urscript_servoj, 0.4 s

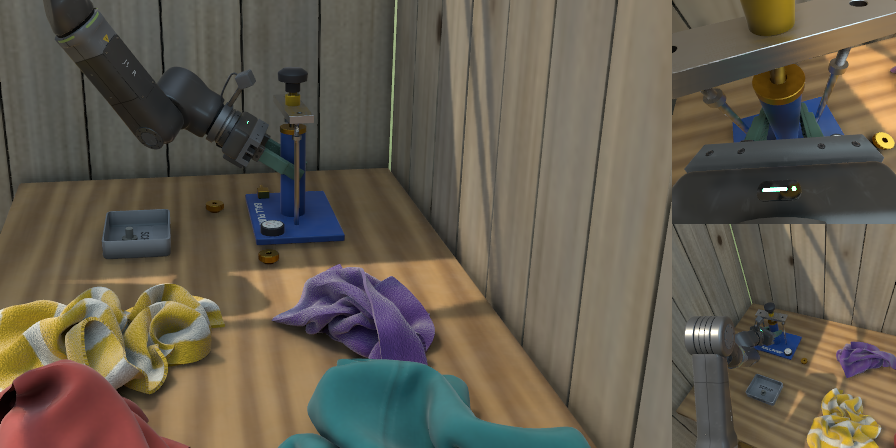R joints -20 51 93 -124 33 146, 723 166 92, 84 -18 -51, -21 -98 0, 40. Torso joints 411. Base. Camera 550 -1298 575, 15 92 -37, 99 -16 2
servoj([-0.3405, 0.8979, 1.6302, -2.1640, 0.5808, 2.5514])
rq_move(162)
set_torso([0.411])
set_base([0.000, 0.000, 0.0000])

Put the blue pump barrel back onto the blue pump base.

servoj([-0.3422, 0.8818, 1.6311, -2.1451, 0.5741, 2.5299])
rq_move(254)
set_base([0.000, 0.000, -0.0001])
